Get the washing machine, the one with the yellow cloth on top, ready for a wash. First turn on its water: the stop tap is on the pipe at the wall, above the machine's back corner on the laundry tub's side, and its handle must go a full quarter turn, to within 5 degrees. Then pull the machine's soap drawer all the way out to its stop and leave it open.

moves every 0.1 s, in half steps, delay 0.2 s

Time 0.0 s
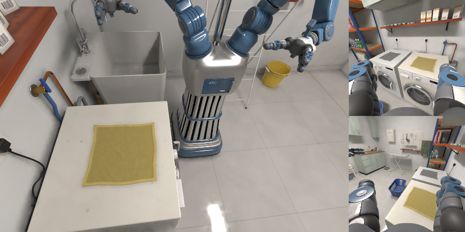C553 R449580436550508414414501450115t500428616i515570617m485570617e477568535 L605588389419509442442504581115t500572616i515429617m485429617e648530476

hold
R500502500 L500502500
R500510500e500510500 L500510500e500510500
R500520500e500520500 L500520500e500520500
R500528500e500530500 L500528500e500530503
R500534500e500538500 L500536500e500538500
R500544500e500542500 L500544500e500542497
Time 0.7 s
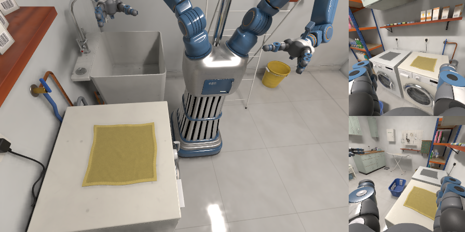C553 R449583436550508414414501450115t500428616i515570617m485570617e477571535 L605591389419509442442504581115t500572616i515429617m485429617e648532476

R500552500e498546501 L500550500e501544492
R500550500e498544501 L500548500e501542494
R500542500e500542500 L500542500e500540497
R501534502e500538500 L501536502e500538503
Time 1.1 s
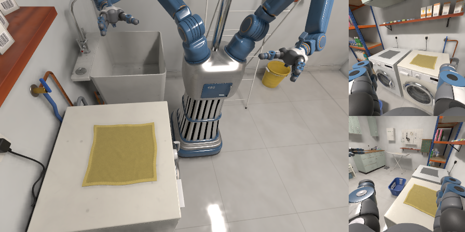C553 R449593436550508414414501450115t500428616i515570617m485570617e477580535 L605601389419509442442504581115t500572616i515429617m485429617e648541475

R501536502e500538500 L500536500e500538503
R500540500e500538500 L500540500e500540500
R500540500e500538500 L500540500e500540500
R500540500e500540500 L500540500e500540500
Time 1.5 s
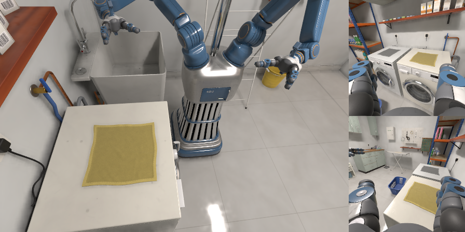C553 R449602436550508414414501450115t500428616i515570617m485570617e477589535 L605610389419509442442504581115t500572616i515429617m485429617e648550475

R500538500e500540500 L500538500e500540500
R500536500e500538500 L500536500e500540503
R500538500e500540500 L500538500e500540503
R500542500e500542500 L500542500e500542500
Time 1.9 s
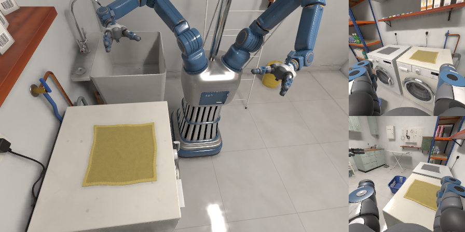C553 R449611436550508414414501450115t500428616i515570617m485570617e477598535 L605619389419509442442504581115t500572616i515429617m485429617e648559474

R500542500e500542500 L500542500e500542500
R500540500e500540500 L500540500e500542500
R500538500e500540500 L500540500e500540500
R500538500e500540500 L501538502e498540501
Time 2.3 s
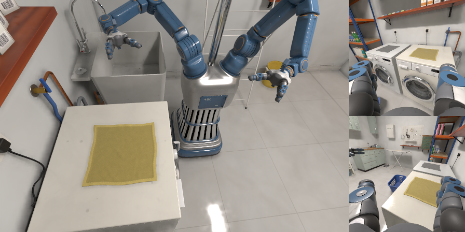C553 R449620436550508414414501450115t500428616i515570617m485570617e477607535 L605628388419509442442504581115t500572616i515429617m485429617e648568474

R500540500e500540500 L500538500e500540503
R498542501e500540500 L500540500e500542500
R500540500e500540500 L500540500e500542500
R500540500e500540500 L500540500e500540500
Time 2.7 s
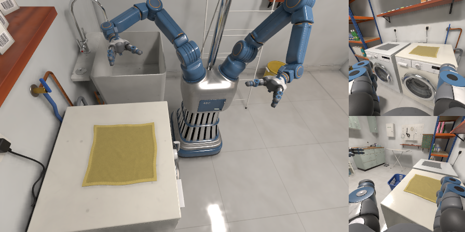C553 R449629436550508414414501450115t500428616i515570617m485570617e477616535 L605637389419509442442504582115t500572616i515429617m485429617e648577475

R500536500e500538500 L500538500e500540503
R501528502e503536500 L500530500e499538508
R501520502e503526500 L500518500e499528508
R500510500 L501508502e501512504
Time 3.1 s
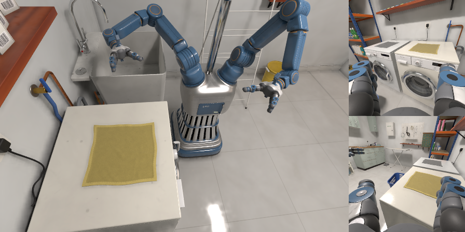C553 R449638436550508414414501450115t500428616i515570617m485570617e477625535 L605646388419509442442504581115t500572616i515429617m485429617e648586475

hold
hold
hold
hold
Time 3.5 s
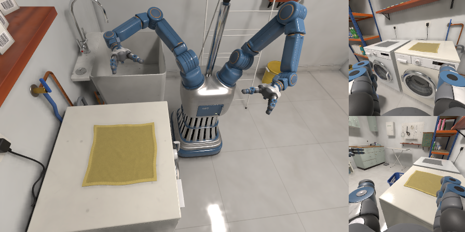C553 R449640436550508414414501450115t500428616i515570617m485570617e477628535 L605648389419509442442504581115t500572616i515429617m485429617e648590476

hold
hold
hold
hold
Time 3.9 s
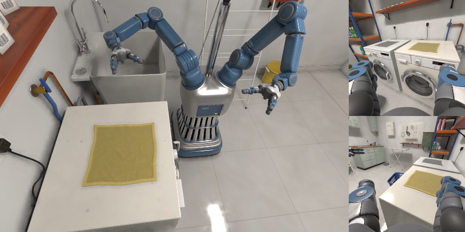C553 R449640436550508414414501450115t500428616i515570617m485570617e477628535 L605648389419509442442504581115t500572616i515429617m485429617e648590476

hold
hold
hold
hold
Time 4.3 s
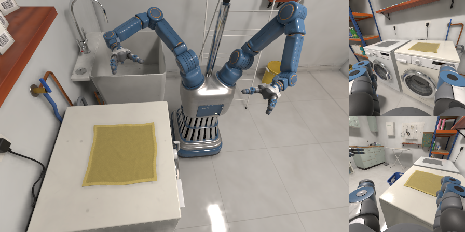C553 R449640436550508414414501450115t500428616i515570617m485570617e477628535 L605648389419509442442504581115t500572616i515429617m485429617e648590476

hold
R497500500500502500500 L498502497i500501500m500501500
R491496492500510500500t500505500i500494500m500494500 L489510483508500504500t500495500i500506500m500506500
R482494484502518499500t500511500i500488500m500488500 L480520468516500508500t500488500i500512500m500512500
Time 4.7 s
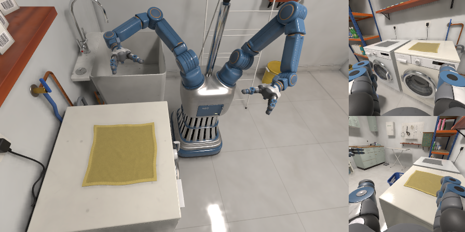C553 R449640436550508414414501450115t500428616i515570617m485570617e477628535 L605648389419509442442504581115t500572616i515429617m485429617e648590476

R475492474502526499500t500511500i500489500m500489500 L470532452523500510500t500488500i500511500m500511500
R468490469502534499500t500510499i500490499m500490499 L461540444527498509500t500490499i500511499m500511499
R464488467503538500500t500510499i500490499m500490499 L456546441529498511500t500490499i500511499m500511499
R464488467503538500500t500511500i500489500m500489500 L454546442530496512500t500489500i500511500m500511500
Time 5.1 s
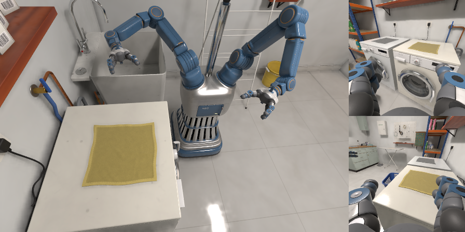C553 R445639432539508408408502461101t500437617i515560618m485560618e479626535 L601653382418511443442492581101t500563617i515440618m485440618e648592467

R465490469502536499500t500511500i500488500m500488500 L451548444530496512500t500488498i500512497m500512497
R464490470502536499500t500512500i500488500m500488500 L448550447530496512500t500488496i500512495m500512495
R465488469500538500500t500511500i500488500m500488500 L445550446529494511500t500488494i500513493m500513493
R465490469500538500500t500511500i500488500m500488500 L445550446529492511500t500487493i500512494m500512494
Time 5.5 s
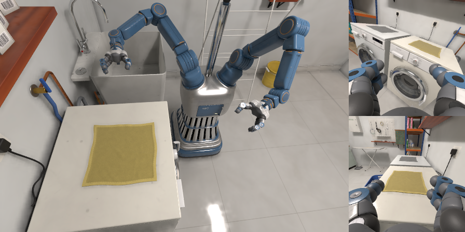C553 R437637425512510401401503488077t500449616i515549618m485549618e483622535 L591663369418517445443469576076t500551616i515452617m485452617e644598451

R464490470502536499500t500512500i500488500m500488500 L446552448529492511500t500497499i500502500m500502500
R463490468503536500500t500510500i500492500m500492500 L445552449529490511500t500493498i500505499m500505499
R463490468503538500500t500506499i500495499m500495499 L445552449527488512500t500497498i500504499m500504499
R464490470502538499500i500498500m500498500 L446550451527488512500i500503498m500503498
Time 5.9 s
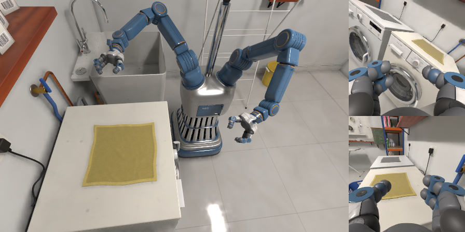C553 R429634418484511402401503516052t500461616i515536618m485536618e483620534 L579675357419522446443448564051t500537610i515465611m485465611e638606437

R464490470502536499500t500504499i500497499m500497499 L448548450525488513500t500498499i500502499m500502499
R461490470502536499500t500510497i500492498m500492498 L449548451525486513500
R460490468502538499500t500501500i500499500m500499500 L450546453525484513500t500499500e458546462
R459492471503538500500t500506498i500494498m500494498 L451544454524484514500e457548465
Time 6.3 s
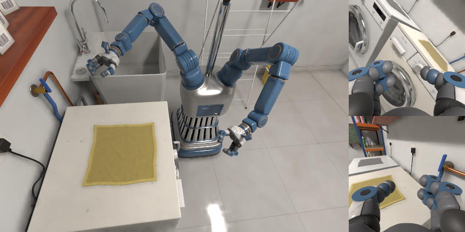C553 R421632411458513410410503543041t500468615i515531617m485531617e478621529 L566686346421526444444431546045t500534608i515467610m485467610e630616425

R459492474503538500500t500497502i500501501m500501501 L453540456522484516500
R461492472502538499500t500498501 L455538456522482516500
R459492471500538500500 L457536458521482517500
R458494472503536500500 L456534461519482518500
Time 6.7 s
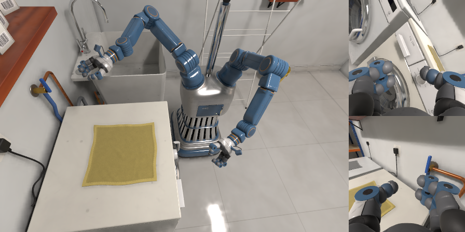C553 R412631404434515426426503567031t500473614i515527616m485527616e470620518 L555696335425529440449418526043t500534608i515468610m485468610e622627417

R457496475503536500500e493470417 L459532461519482518500
R459496476502538499500e495476412 L460528465519482518500
R456496476502538499500e497482408 L460526468520482520500
R456496479502536499500e494494411 L459526471519484521500
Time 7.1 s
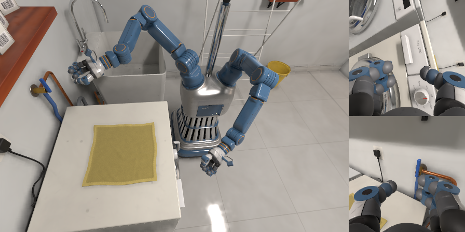C553 R403629398417516447447502585035t500470616i515528617m485528617e468613501 L546704326429529435458409505043t500534608i515468610m485468610e614638412

R454498483502536499500e485510416 L462524474518484519500
R453500486503536500500 L463522478516484520500
R463504488503530500500 L469518483514488517500
R474504493502520499500 L480514490510492513500
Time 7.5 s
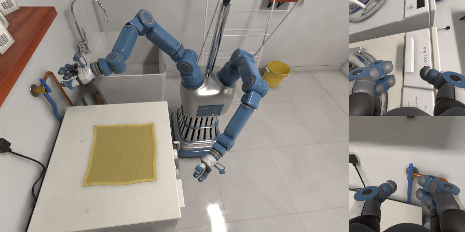C553 R393628393405517473473501596035t500470616i515528617m485528617e466612482 L537710319434529431473405487043t500534608i515468610m485468610e607649410

R486502498500510500500 L492504496
L497500500501498502500
hold
hold
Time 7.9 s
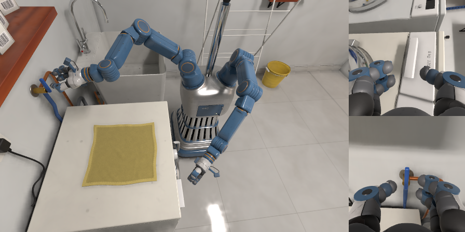C553 R387629391402518489489500599035t500470616i515528617m485528617e463617471 L532713317436527429484404478043t500534608i515468610m485468610e603655409

R480502498t500502500i500497500m500497500
R462506494i500498499m500498499
R454508493t500508497i500493497m500493497
R458506495t500504500i500496500m500496500
